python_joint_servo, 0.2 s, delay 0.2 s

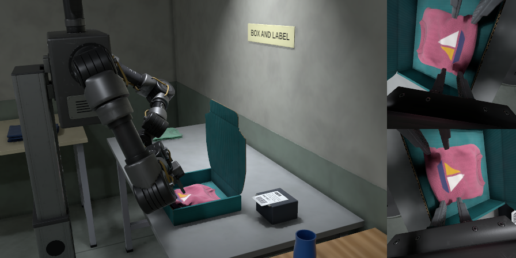R joints 17 24 -76 114 3 -81 -16, 348 -56 86, 42 15 -90, 91 1 42, 26. L joints 59 5 -118 110 -78 -65 111, 344 65 86, 41 -8 -91, -91 -1 -41, 26. Torso joints 932. Base. Camera -38 -1381 781, 31 90 -30, 94 -34 -4
right.servo_j([0.295, 0.421, -1.329, 1.991, 0.049, -1.406, -0.282])
right.gripper.move(0.026)
left.servo_j([1.023, 0.092, -2.055, 1.924, -1.354, -1.126, 1.930])
left.gripper.move(0.026)
torso.move(0.932)
base.move(0.000, 0.000, 0.000)

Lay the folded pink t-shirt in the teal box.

right.servo_j([0.287, 0.431, -1.310, 2.092, 0.046, -1.498, -0.296])
left.servo_j([1.163, -0.059, -2.219, 2.036, -1.470, -1.031, 2.316])
